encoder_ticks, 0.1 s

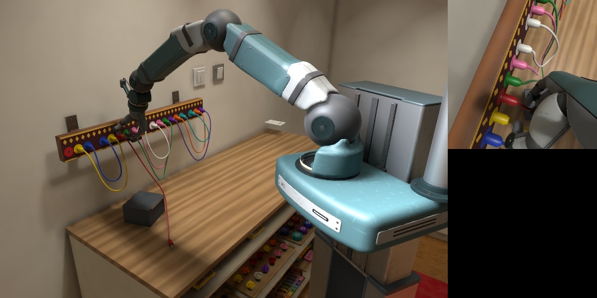R joints 60 53 69 38 112, 438 -615 1114, 73 -16 -67, -68 -31 -67, 16, tips 17 25 106, 17 70 107, 7 43 74. Torso joints 817. Base. Camera 535 530 1506, -36 -86 -37, -92 39 0
2736,2648,2831,2477,3324,16,17,25,106,17,70,107,7,43,74,817,0,0,2048

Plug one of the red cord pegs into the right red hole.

2732,2658,2807,2493,3327,16,17,25,106,17,69,107,7,43,74,817,0,0,2048
